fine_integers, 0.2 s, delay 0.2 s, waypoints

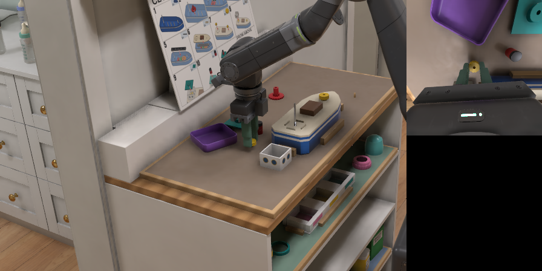R 565 -58 46, 0 0 -100, -5 -100 0, 23. Base. Camera -49 1303 857, 43 -77 -47, -89 -44 -8
56450,-5773,4590,31370,-855,-28,2318,0,0,0

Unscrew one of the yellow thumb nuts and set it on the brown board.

56363,-5868,3419,31313,-2086,-47,20,16,-28,7
